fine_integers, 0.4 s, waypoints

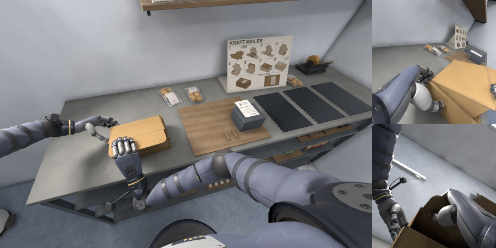R 474 142 957, 98 20 -5, 5 2 100, 0, tips 16 43 123, 20 57 124, 4 55 127, -13 56 122, -28 57 110. L 591 195 896, -42 -70 -57, -86 51 0, 65, tips 15 -8 124, 21 -89 125, 4 -86 125, -12 -86 122, -28 -88 109. Base. Head -16 50. Camera 124 -21 1421, 62 -17 -77, -27 -96 0
47387,14191,95713,11318,13991,13204,0,1579,4306,12334,2047,5701,12443,354,5543,12650,-1321,5571,12243,-2786,5723,10967,59058,19524,89613,11101,-19493,5725,6502,1506,-761,12450,2062,-8939,12524,386,-8586,12525,-1213,-8559,12180,-2773,-8817,10893,0,0,0,-2729,8746

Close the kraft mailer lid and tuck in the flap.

48768,14107,95119,11406,13939,13164,0,1607,5199,12017,2043,5454,12345,430,4880,12398,-1267,5229,12121,-2668,5682,10922,58605,19328,89489,10896,-19533,5633,4939,1513,-771,12452,2263,-7061,12421,389,-8376,12525,-1209,-8539,12178,-2775,-8757,10884,-11,-3,5,-2711,8755
